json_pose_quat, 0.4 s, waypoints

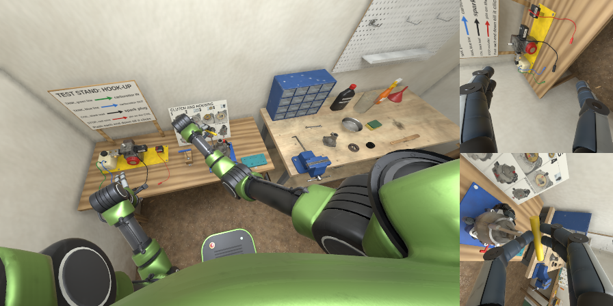R 689 -7 1143, 58 -57 -59, 43 -40 81, 7, tips 0 -12 145, 12 12 147, -12 13 146. L 425 386 1147, 69 33 -65, -58 -28 -76, 126, tips 0 75 145, 12 -74 147, -12 -74 147. Base. Head -12 58. Camera 100 -12 1834, 52 -11 -85, -21 -98 0
{"right": {"position": [0.689, -0.007, 1.143], "rotation": [0.421, 0.820, 0.348, 0.173], "gripper": 0.007, "thumb": [0.000, -0.012, 0.145], "index": [0.012, 0.012, 0.147], "middle": [-0.012, 0.013, 0.146]}, "left": {"position": [0.425, 0.386, 1.147], "rotation": [0.356, -0.768, 0.483, -0.224], "gripper": 0.126, "thumb": [0.000, 0.075, 0.145], "index": [0.012, -0.074, 0.147], "middle": [-0.012, -0.074, 0.147]}, "base": [0.000, 0.000, 0.000], "head": [-0.208, 1.014]}

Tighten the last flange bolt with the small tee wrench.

{"right": {"position": [0.692, -0.010, 1.144], "rotation": [0.444, 0.870, 0.193, 0.095], "gripper": 0.000, "thumb": [0.000, 0.015, 0.130], "index": [0.012, -0.010, 0.136], "middle": [-0.012, -0.007, 0.137]}, "left": {"position": [0.426, 0.386, 1.147], "rotation": [0.356, -0.766, 0.485, -0.226]}}
